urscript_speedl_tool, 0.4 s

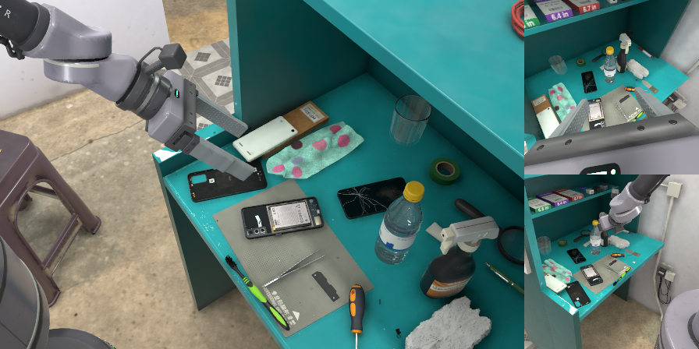R -37 600 496, 75 66 -5, 11 -19 -98, 90. Camera 911, 0 80 60, 100 1 0

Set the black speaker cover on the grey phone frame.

speedl(in_tool([-0.072, 0.066, 0.213, 0.36, -0.37, -0.26]), a=5)
rq_move(46)
